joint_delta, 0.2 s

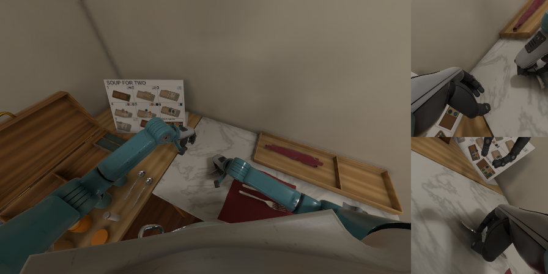R joints 11 26 -48 102 2 -59 39, 387 -108 843, 0 0 -100, 96 28 0, 0, tips 18 37 105, 19 53 108, 7 44 64. L joints 39 19 -54 95 31 -67 15, 473 23 962, 0 0 -100, -77 64 0, 28, tips 15 -25 124, 21 -68 125, 4 -68 125. Torso joints 444. Base. Camera 104 -9 1493, 60 -8 -79, -13 -99 0

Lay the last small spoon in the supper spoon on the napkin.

R474468516506434463553500t500502499i501497499m500500500 L500500500500500500500499i500500500m500500500 B500500500
